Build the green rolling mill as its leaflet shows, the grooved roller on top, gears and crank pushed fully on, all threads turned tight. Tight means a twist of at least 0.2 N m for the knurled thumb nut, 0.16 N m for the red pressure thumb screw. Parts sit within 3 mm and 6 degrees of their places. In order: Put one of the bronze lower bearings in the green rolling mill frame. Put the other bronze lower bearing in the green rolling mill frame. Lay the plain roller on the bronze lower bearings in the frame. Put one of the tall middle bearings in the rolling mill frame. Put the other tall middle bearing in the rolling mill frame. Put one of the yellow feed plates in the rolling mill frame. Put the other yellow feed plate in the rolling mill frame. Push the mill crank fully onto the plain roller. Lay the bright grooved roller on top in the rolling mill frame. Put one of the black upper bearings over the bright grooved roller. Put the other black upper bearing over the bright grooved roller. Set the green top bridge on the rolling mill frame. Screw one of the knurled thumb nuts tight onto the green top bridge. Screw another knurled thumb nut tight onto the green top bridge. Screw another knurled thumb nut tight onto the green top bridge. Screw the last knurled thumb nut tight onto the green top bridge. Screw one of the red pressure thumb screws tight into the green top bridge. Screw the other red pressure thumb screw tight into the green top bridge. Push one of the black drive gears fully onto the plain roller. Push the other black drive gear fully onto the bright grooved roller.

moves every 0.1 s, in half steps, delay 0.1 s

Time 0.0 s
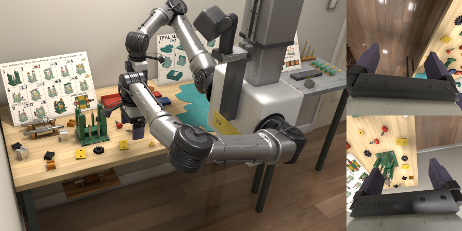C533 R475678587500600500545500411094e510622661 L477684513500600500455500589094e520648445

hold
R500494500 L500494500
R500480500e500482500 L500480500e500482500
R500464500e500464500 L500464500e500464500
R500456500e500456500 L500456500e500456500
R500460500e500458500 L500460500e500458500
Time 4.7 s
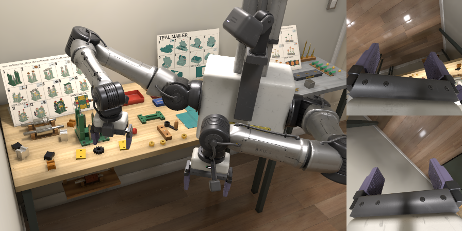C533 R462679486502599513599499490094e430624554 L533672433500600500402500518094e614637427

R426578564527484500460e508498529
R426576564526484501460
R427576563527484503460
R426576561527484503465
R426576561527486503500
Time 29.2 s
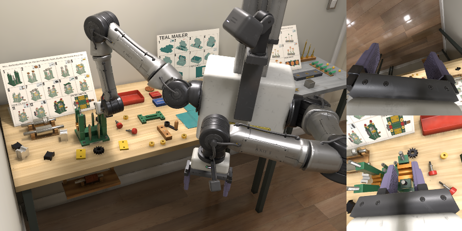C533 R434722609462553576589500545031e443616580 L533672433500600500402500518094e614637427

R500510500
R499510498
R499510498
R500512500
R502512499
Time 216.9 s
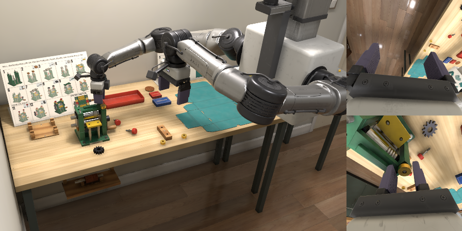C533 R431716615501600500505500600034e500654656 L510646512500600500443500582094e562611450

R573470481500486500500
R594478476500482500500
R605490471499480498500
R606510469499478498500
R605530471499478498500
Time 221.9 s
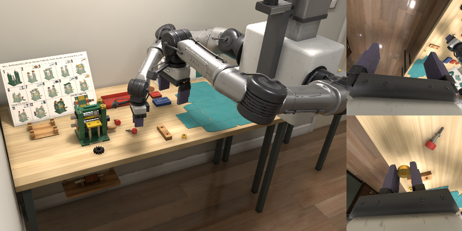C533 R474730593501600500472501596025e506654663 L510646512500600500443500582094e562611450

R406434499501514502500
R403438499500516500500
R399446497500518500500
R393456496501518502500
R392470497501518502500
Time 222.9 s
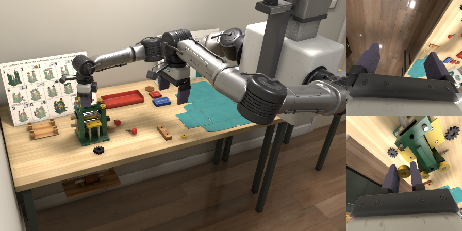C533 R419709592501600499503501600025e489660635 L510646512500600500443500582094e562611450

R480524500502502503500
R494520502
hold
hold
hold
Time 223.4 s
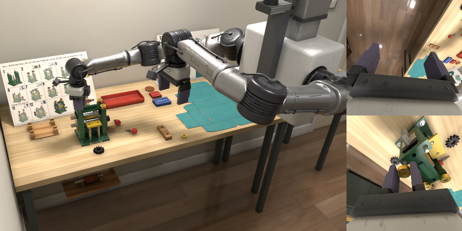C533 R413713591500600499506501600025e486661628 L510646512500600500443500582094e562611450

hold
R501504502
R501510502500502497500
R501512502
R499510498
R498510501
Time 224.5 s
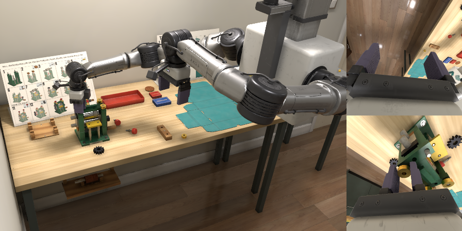C533 R413717592502600500506500600025e486662626 L510646512500600500443500582094e562611450

hold
hold
R497498500
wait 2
R497498500500500500510
hold
R491498501
R476500508500500503500
R469502505500498503500
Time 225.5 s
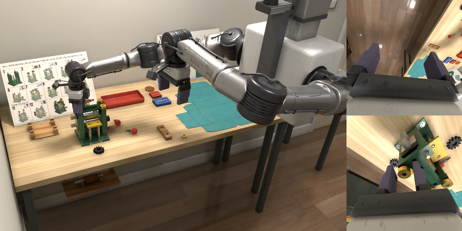C533 R412717592501600500506500600035e486662625 L510646512500600500443500582094e562611450

R475502493500498500492
R499500486500500500500
R542500489
R569500497
R556502499
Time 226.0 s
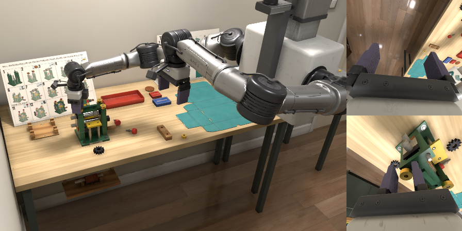C533 R413717592500600500506500600028e486662624 L509646512500600500443500582094e562611450

R518502507
R467500512
R430498509
R438498503
R472498493
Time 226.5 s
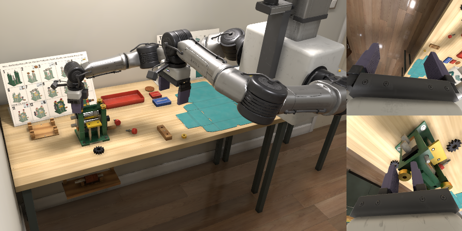C533 R409717592501600499506501600027e486662624 L510646511500600500443500582094e562611450

R519502489
R559502489
R571500493
R546500501
R500500510
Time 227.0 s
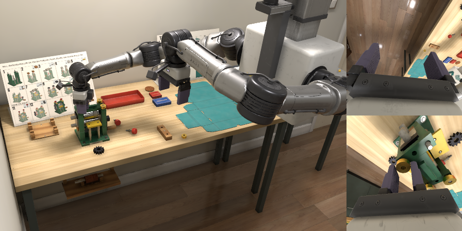C533 R418717591500600500506500600027e488663630 L510646512500600500443500582094e562611450

R453500510
R429500507
R448498500
R486498491
R533500488
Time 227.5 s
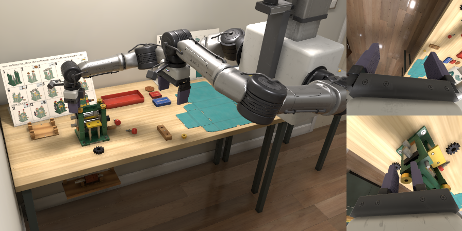C533 R407717592501600499506501600027e484661619 L509646512500600500443500582094e562611450

R569502489
R565502495
R532500504
R485500511
R441500511
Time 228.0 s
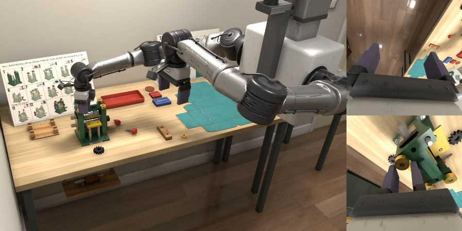C533 R418717592500600500506500600028e489663632 L510646512500600500443500582094e562611450

R430500506
R460498497
R499498488
R543502488
R572502490
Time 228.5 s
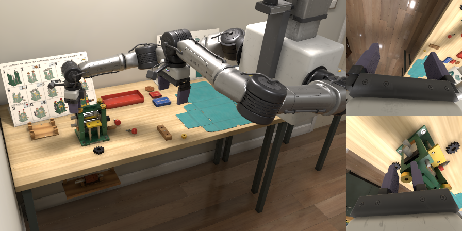C533 R409717592500600500506500600028e484661620 L509646512500600500443500582094e562611450

R558502498
R522500506
R471500511
R431500511
R436498504
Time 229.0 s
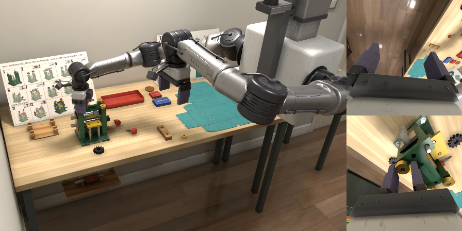C533 R414717592501600499505501600028e488663630 L510646511500600500443500582094e562611450

R470498492
R516500488
R556502489
R570502491
R547500500
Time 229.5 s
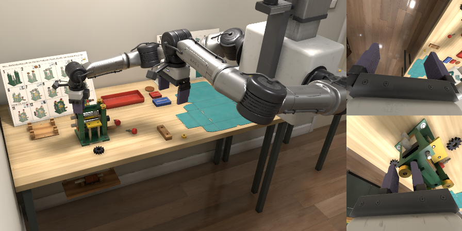C533 R414717591500600500506500600028e486662626 L509646512500600500443500582094e562611450

R506500508
R458500511
R430500509
R465498503
R515498497
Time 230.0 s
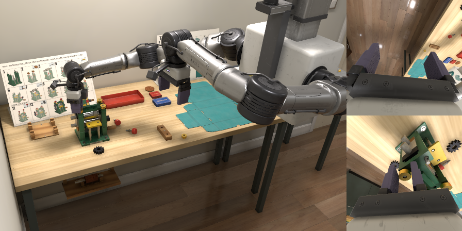C533 R409717592501600499506501600027e485662623 L510646511500600500443500582094e562611450

R529502496
hold
hold
hold
R485500506
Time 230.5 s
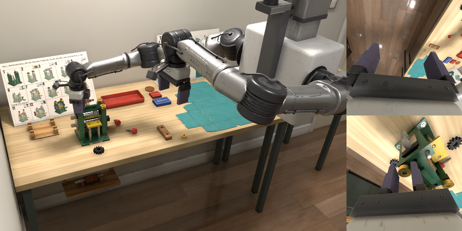C533 R413717592501600499506500600027e486662626 L510646512500600500443500582094e562611450

R473500510
R474498499
R490498490
R528500487
R563500488
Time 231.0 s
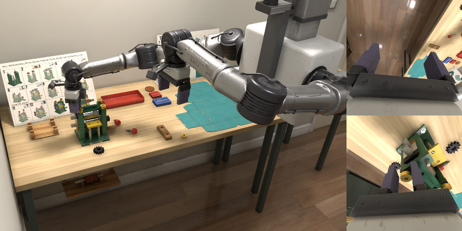C533 R409717592500600500506500600029e484661621 L509646512500600500443500582094e562611450

R558502498
R522502506
R469500512
R434498511
R444498501
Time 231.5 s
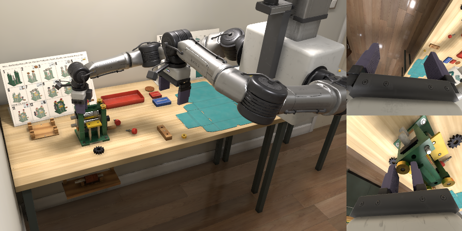C533 R413717592501600499505501600028e487662629 L510646511500600500443500582094e562611450

R479498491
R525500487
R562502487
R562502494
R534502505
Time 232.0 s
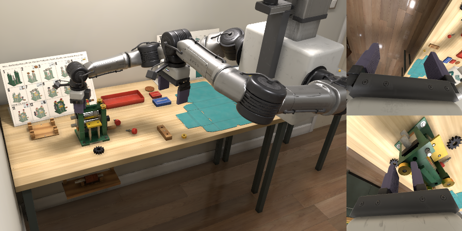C533 R416717591500600500506500600028e487662627 L509646512500600500443500582094e562611450

R481502511
R438500513
R436498504
R465496493
R513500488
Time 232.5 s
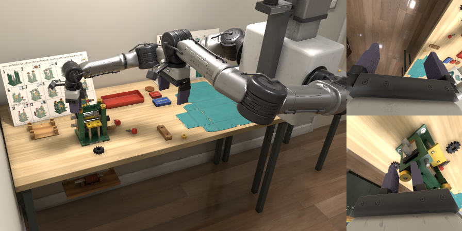C533 R408717592501600499506501600027e485661621 L509646512500600500443500582094e562611450

R558502488
R569502492
R544502503
R493502510
R445500513
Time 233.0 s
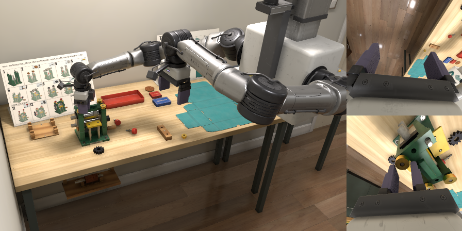C533 R418717592500600500506500600028e489663632 L510646512500600500443500582094e562611450

R433498507
R459496495
R503498488
R551502488
R569502489
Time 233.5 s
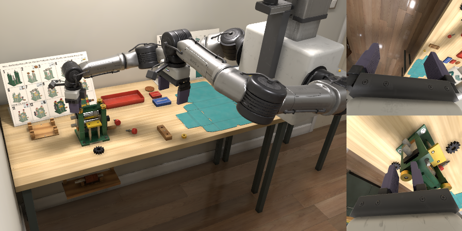C533 R410717592500600500506500600028e485661621 L509646512500600500443500582094e562611450

R550504501
R504502509
R455500513
R437498509500500500506
R476496500
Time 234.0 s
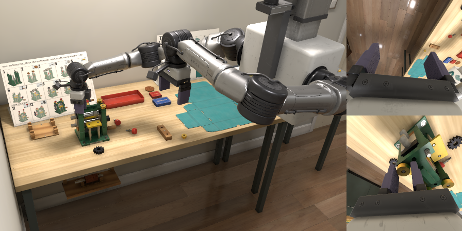C533 R412717592501600499505501600028e487662627 L510646511500600500443500582094e563611450

R516498495
R523502498
hold
hold
hold
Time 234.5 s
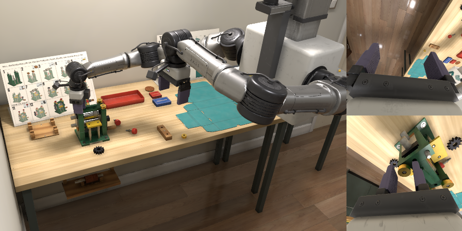C533 R413717592500600499506501600034e486662627 L510646512500600500443500582094e562611450

hold
hold
R507490500500498500500
R521480502500496500510
R550476508500488500500
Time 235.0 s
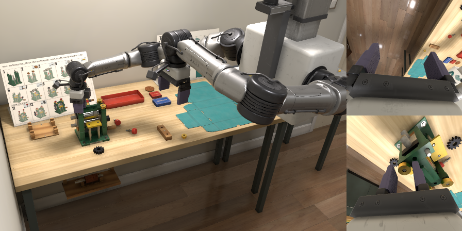C533 R414715592500600499504501600034e487662627 L510646512500600500443500582094e562611450

R577478511500480500500
R599480514500476500500
R609480514499472498500
R615484515500470497500
R615492515500472497500
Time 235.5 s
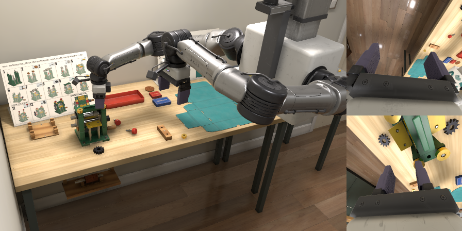C533 R438709595500600500484500599044e496657649 L510646512500600500443500582094e562611450

R617504514499472498500
R615516515499470498500
R613528516499470498500
R611538513499472498500
R609544514500474497500
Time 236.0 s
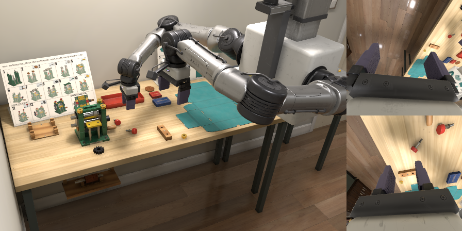C533 R468713600499600500458500591044e507645667 L510646512500600500443500582094e562611450

R609546514500474497500
R607544514499472498500
R607544514499472498500
R607544514499474498500
R607544514500474500500
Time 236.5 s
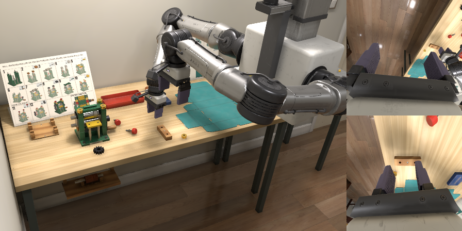C533 R498725604500600500436500577044e513638672 L510646512500600500443500582094e562611450

R607544514500472500500
R604546513499472498500
R598548513499476498500
R587550511500480500500
R559546506500486500500
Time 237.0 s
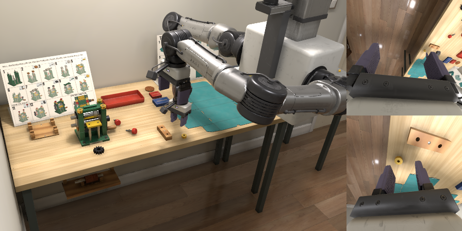C533 R526738608500600500420500560044e514642673 L510646512500600500443500582094e562611450

R531538505502492499500
R510520503502496499500
R503506500
hold
hold
R500518500
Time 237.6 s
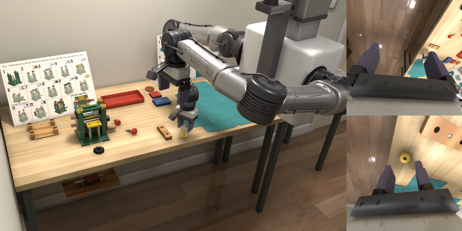C533 R532745609501600500416500555044e515650672 L510646512500600500443500582094e562611450

R500536500
R500548500
R500548500
R501540502
R501528502
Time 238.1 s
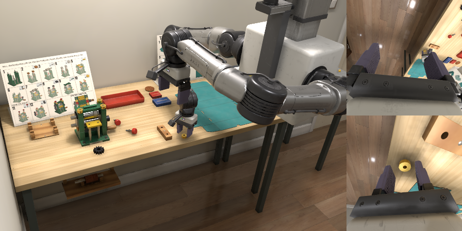C533 R532754609501600500416500555044e516657671 L510646512500600500443500582094e562611450

R500514500
hold
hold
R500498500500500500471
hold
R500500500
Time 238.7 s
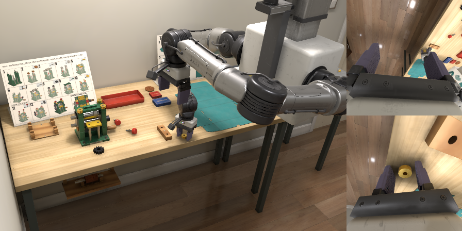C533 R532758609501600500416500555044e516659670 L510646512500600500443500582094e562611450

hold
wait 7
R502502499
hold
hold
R496488501
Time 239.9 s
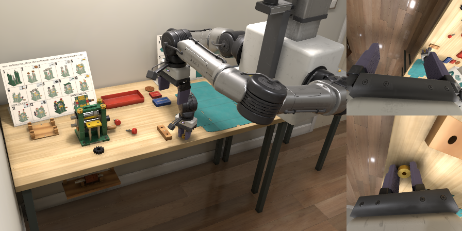C533 R532758609501600500416500555025e516660670 L510646512500600500443500582094e562611450

R484472499
R457458499
R432454498
R412448498
R402446497
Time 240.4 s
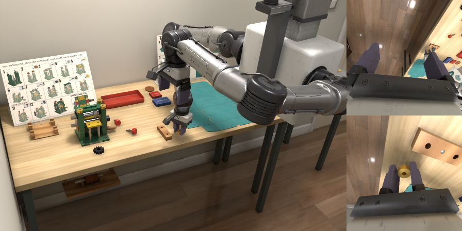C533 R523750608501600500416500555025e514652671 L510646512500600500443500582094e562611450

R396444497
R396444497
R396444497
R396442497
R396442497
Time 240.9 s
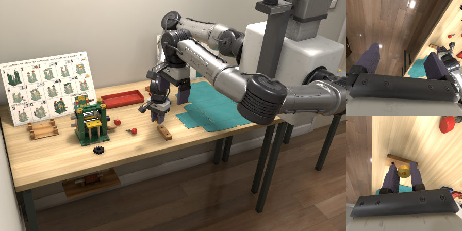C533 R496734607501600500416501555025e513641672 L510646512500600500443500582094e562611450

R396444497
R396446497
R395444495
R395446495
R393452496e469526468
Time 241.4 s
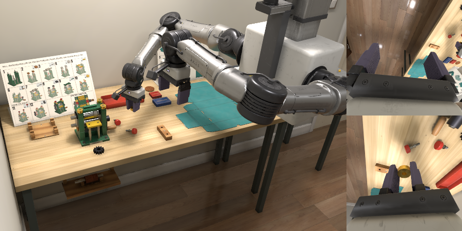C533 R467719606501600500416501555025e509643669 L510646512500600500443500582094e562611450

R389462497
R386470496
R385482495
R382492494
R383498496
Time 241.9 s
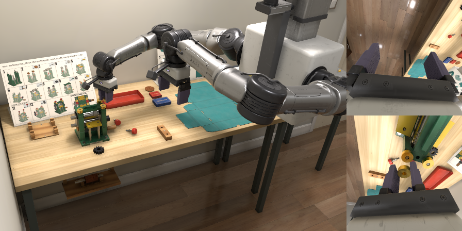C533 R437709605501600500416501555025e499652656 L510646512500600500443500582094e562611450

R389502497
R407506498
R429510497
R457518499
R480524500
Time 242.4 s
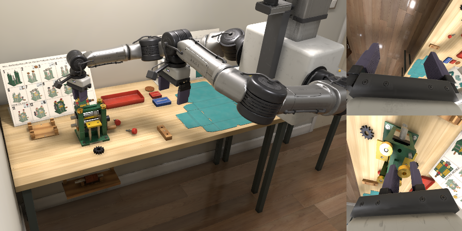C533 R410709603501600499416501555025e486657631 L510646512500600500443500582094e562611450

R495518504
hold
R500500500
hold
R500502500
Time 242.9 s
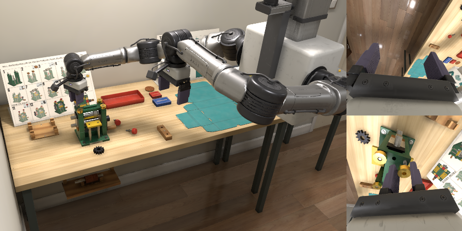C533 R408713603500600500416500555025e485658627 L510646512500600500443500582094e562611450

R497506500
R497508500502502499500
R496510498
R497510500
R500510500
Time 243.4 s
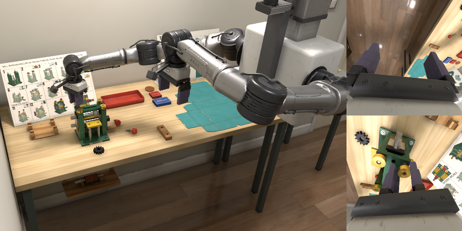C533 R407715603501600501417500556025e485659625 L510646512500600500443500582094e562611450

R500514500
R499514498
hold
hold
R499500498
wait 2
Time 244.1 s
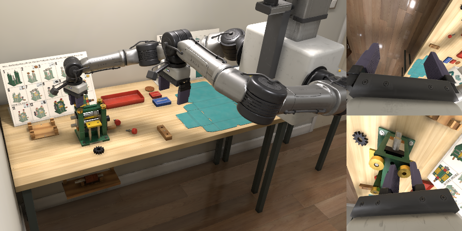C533 R407717603501600501417500556025e485660625 L510646512500600500443500582094e562611450

hold
R499500498500500500510
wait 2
R490500490
R477502479498498501503
R480502473
R498500477
